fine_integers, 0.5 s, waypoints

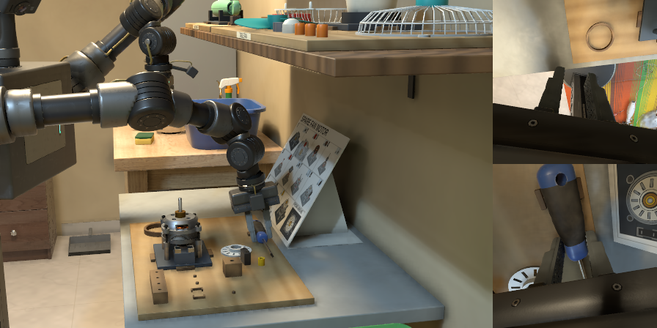R 633 66 32, 16 6 -99, 93 31 17, 28. L 361 184 281, 0 0 -100, -2 -100 0, 27. Base. Camera 822 -1457 558, -14 96 -22, 99 14 -1
63323,6598,3225,17727,24621,2153,2815,36089,18359,28080,-31384,284,42,2667,0,0,0

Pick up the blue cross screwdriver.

63106,6360,6106,17726,24719,2225,0,36075,18379,28082,-31386,284,40,2667,12,1,4
